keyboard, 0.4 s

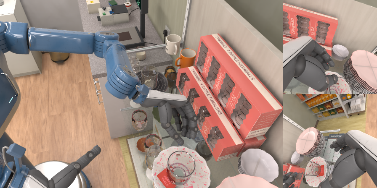R -96 588 224, 70 45 56, 40 40 -82, 136, tips 21 -15 175, 30 148 177, 6 149 178, -18 150 173, -40 147 146. L 141 657 398, 38 67 -64, -83 -6 -55, 26, tips 21 -42 176, 29 -89 178, 6 -90 178, -18 -87 172, -39 -89 155. Camera 874, -1 75 67, 100 1 0

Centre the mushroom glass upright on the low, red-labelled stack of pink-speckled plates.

L> a36 r36 w53 z32 thumb 0 13 0 index 1 -13 0 middle 0 -14 0 ring 0 -19 0 little 1 -15 0
